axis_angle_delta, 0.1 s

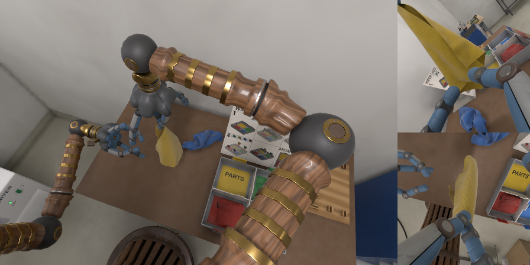R 576 -20 478, 0 0 -100, -47 -88 0, 0, tips 0 3 178, 115 0 177, -11 10 183, -115 0 177. L 542 101 282, 3 -100 0, -100 -3 0, 25, tips 0 22 179, 146 0 157, 0 -22 179, -146 0 157. Base. Camera 257 -259 1090, 45 15 -88, 31 -95 0

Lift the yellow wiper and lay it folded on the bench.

right position: 0.0 0.0 0.0; thumb: 0.0 2.7 -2.0; index: 0.1 0.0 0.0; middle: 1.1 -5.2 -4.0; ring: -0.1 0.0 0.0
left position: 0.0 0.0 0.0; thumb: 0.0 0.1 0.0; index: -0.1 0.0 0.0; middle: 0.0 -0.1 0.0; ring: 0.0 0.0 0.0
base: 0.0 0.0 0.0
